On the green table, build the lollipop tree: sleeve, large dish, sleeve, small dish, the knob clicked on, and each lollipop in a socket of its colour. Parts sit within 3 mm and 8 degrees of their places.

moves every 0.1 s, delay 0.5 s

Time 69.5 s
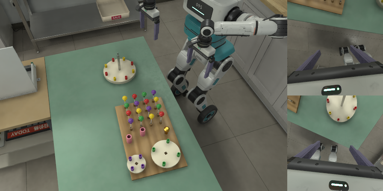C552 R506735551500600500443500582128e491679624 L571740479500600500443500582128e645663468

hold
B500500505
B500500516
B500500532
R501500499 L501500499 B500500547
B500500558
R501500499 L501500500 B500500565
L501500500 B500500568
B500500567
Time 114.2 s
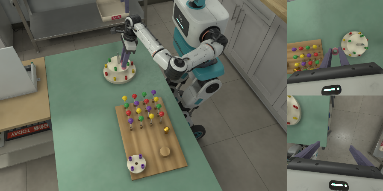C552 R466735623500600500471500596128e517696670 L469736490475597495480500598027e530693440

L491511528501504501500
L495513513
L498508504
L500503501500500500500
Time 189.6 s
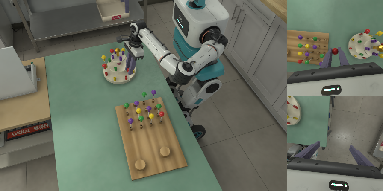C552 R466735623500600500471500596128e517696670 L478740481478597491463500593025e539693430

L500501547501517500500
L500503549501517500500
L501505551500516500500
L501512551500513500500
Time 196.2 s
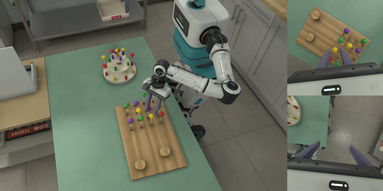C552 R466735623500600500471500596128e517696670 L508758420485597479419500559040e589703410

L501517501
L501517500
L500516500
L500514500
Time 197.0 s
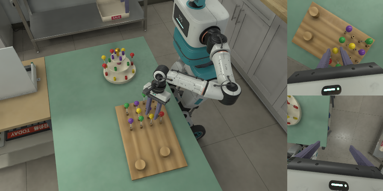C552 R466735623500600500471500596128e517696670 L508768420485597479419500558040e589705410

hold
hold
hold
hold
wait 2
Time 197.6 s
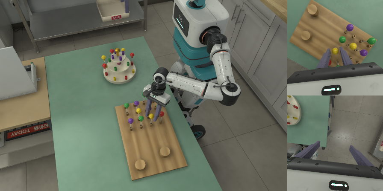C552 R466735623500600500471500596128e517696670 L508769420485597478418500558040e589705410

hold
L500493501
L500485501
L500478500
L500474500
L500466500
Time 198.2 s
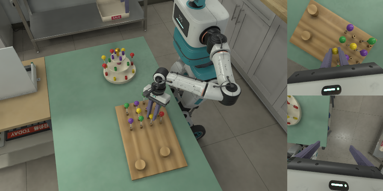C552 R466735623500600500471500596128e517696670 L508769420485597478418500558025e589705410

L499458501e494488501
L494459507500501500500
L488465516
L480477529501502500500
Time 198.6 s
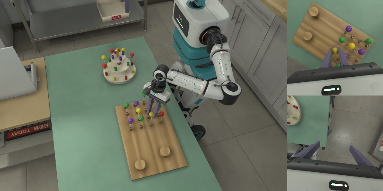C552 R466735623500600500471500596128e517696670 L508760420485597479419500558025e589704410

L472488539501503500500
L469497543501504499500
L468502544501506500500e458494513
L469505545501507500500e461493515
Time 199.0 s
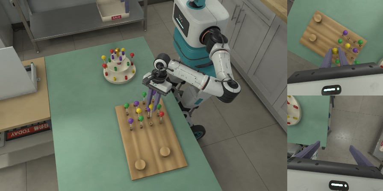C552 R466735623500600500471500596128e517696670 L505743423485597479419500559025e582699410

L469505545502507500500e460498518
L468505545502507500500e460500521
L469505544502507500500e463499523
L469505544502507501500e465499525
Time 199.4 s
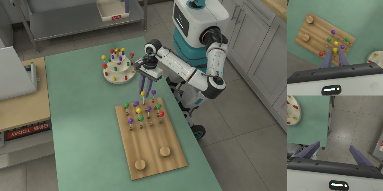C552 R466735623500600500471500596128e517696670 L494740439485597481422500563025e563696415

L469505545502507501500e466499528
L469505545501507500500
L469505544501507500500
L469508543501506500500
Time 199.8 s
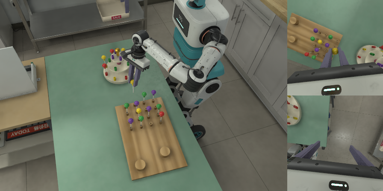C552 R466735623500600500471500596128e517696670 L480742459484597485429499571025e545695425

L470512541501505501500
L474521536501503501500
L480528528501502501500e484510526
L488526516
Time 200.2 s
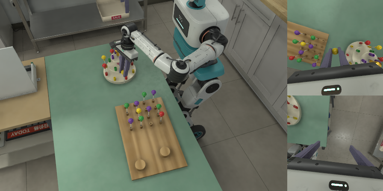C552 R466735623500600500471500596128e517696670 L465745482483598489438498578025e530695439

L496520505
L499511500
hold
hold
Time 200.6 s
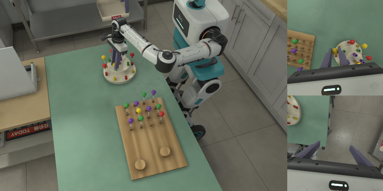C552 R466735623500600500471500596128e517697670 L454753498483598491442498582025e520698454

L501500500
L501501500500500499500
L500503499
L500506499499500499500
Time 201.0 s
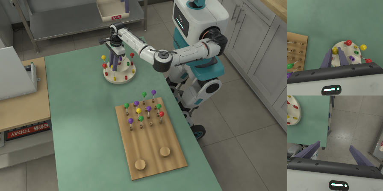C552 R466735623500600500471500596128e517697670 L453759499482598491443497582025e520701454

L500509499
L500509499
L500509499
L500510499
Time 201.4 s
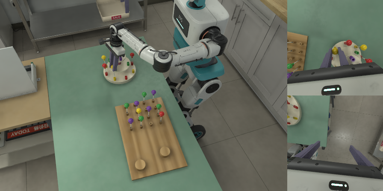C552 R466735623500600500471500596128e517697670 L453759499483598491443497582025e520701455

L500509499
L500506499
hold
L500501500
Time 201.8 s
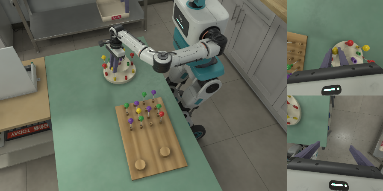C552 R466735623500600500471500596128e517697670 L453763498483598490443498582025e520703455

hold
hold
L500501500500500499515
hold
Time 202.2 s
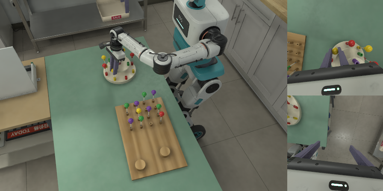C552 R466735623500600500471500596128e517697670 L453766498483598491443498582025e520705454

hold
hold
hold
hold
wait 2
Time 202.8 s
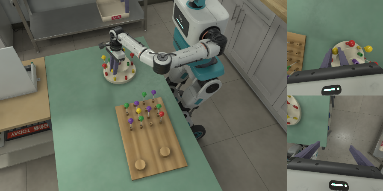C552 R466735623500600500471500596128e517697670 L453766498484598491442498582025e520705455

L500496500
L500489500
L500481500
L501476499
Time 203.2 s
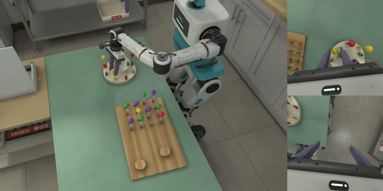C552 R466735623500600500471500596128e517697670 L453766498484598490443498582040e520705455

L505476490e506485490
L512478478500499500500
L519484466499497500500
L523491458499495501500
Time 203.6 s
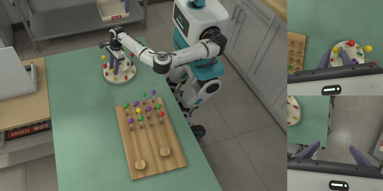C552 R466735623500600500471500596128e517697670 L453762498484598491443498582040e520703455

L525495454499493501500
L526498453499492500500
L526500453499491500500e531500468
L526501453498491500500e532498471
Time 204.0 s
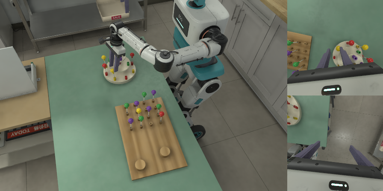C552 R466735623500600500471500596128e517696670 L457753492484598490442498581040e524698447

L526500453498490500500
L526500453498490500500
L526501453498491500500
L526502453499493500500
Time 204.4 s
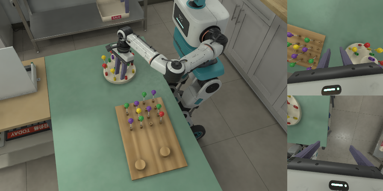C552 R466735623500600500471500596128e517696670 L469751469483598486432498573040e537698431

L525505455499494500500
L523510459499495500500
L518514469499497499500e526503491
L510516481
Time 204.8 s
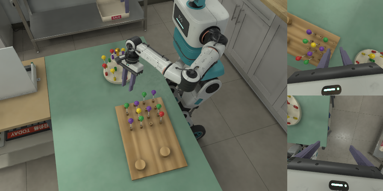C552 R466735623500600500471500596128e517696670 L480751448484597481422499563040e553699420

L504512492
hold
hold
hold
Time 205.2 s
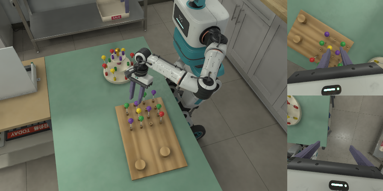C552 R466735623500600500471500596128e517697670 L490754431485597480418500557040e568702413

hold
L499506501500499501500
L500513501
L501517500
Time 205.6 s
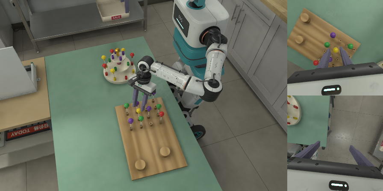C552 R466735623500600500471500596128e517697670 L492759428486597479418500557040e569702413

L500517500
L500516500
L500514500
L500508499
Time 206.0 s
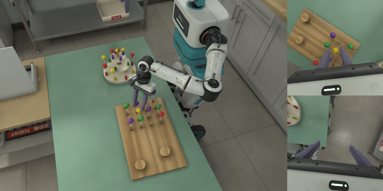C552 R466735623500600500471500596128e517697670 L491760428486597479417500556040e570703413

L500503500
hold
L500500500500500500479
hold
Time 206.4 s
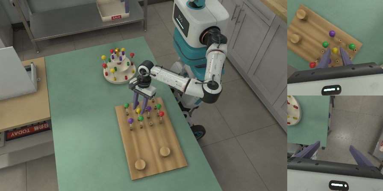C552 R466735623500600500471500596128e517697670 L491768428486597479417500556040e570706413

hold
hold
hold
hold
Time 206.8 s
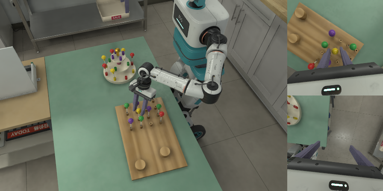C552 R466735623500600500471500596128e517697670 L491769428486597479417500556038e570706413

L500492500
L500485500
L500480501
L500476500
L500466500e498486501
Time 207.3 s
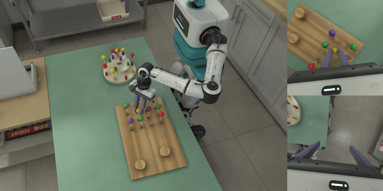C552 R466735623500600500471500596128e517697670 L491769428486597479417500556025e570706413

L500459500
L499455503
L499457507499501500500
L498468520499504500500
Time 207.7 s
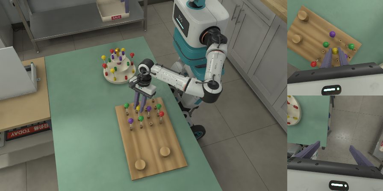C552 R466735623500600500471500596128e517697670 L491759428485597479417500556025e570704413

L496480534500507500500
L494493544501511500500
L493502549501514500500e480495509
L493508548501516499500
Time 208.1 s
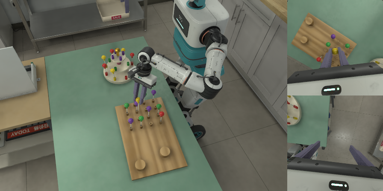C552 R466735623500600500471500596128e517696670 L491742430485597479418500557025e567697414

L494509545501518499500
L495510542501518500500
L495509539501518500500
L495508538501518500500
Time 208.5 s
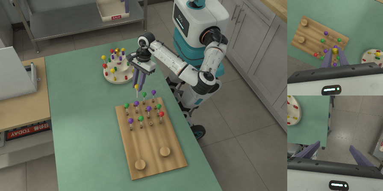C552 R466735623500600500471500596128e517697670 L489737450482597482430500571025e559694417

L496508538501517500500
L495508538501517500500e483499512
L495508539501518499500
L495508541501518499500
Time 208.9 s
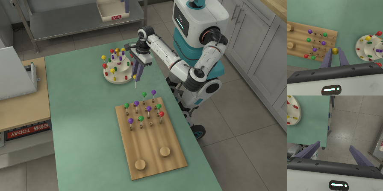C552 R466735623500600500471500596128e517697670 L486741469478597488452500588025e550695422

L495509543501517500500
L495511546501517500500
L495514548501516499500
L495518545501512500500
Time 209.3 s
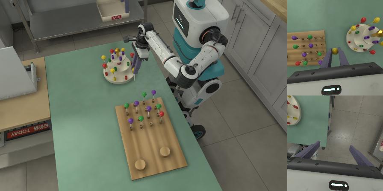C552 R466735623500600500471500596128e517697670 L484745486477597495477499597025e542695427

L496521539500508500500
L497520525500505500500
L499517512
L500509504
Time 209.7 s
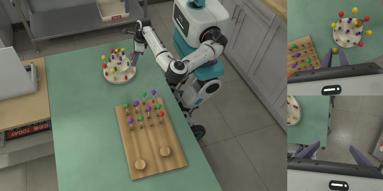C552 R466735623500600500471500596128e517697670 L482751506478597502502499600025e531698437

hold
L500500500
hold
L500501499
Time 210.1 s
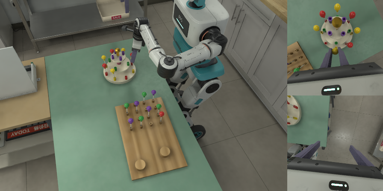C552 R466735623500600500471500596128e517697670 L481759516478597503508499600025e525702445

L500503499501500500500e502499497
L500506499502501500500
L500508500
L500509500
L500509500
L501509499
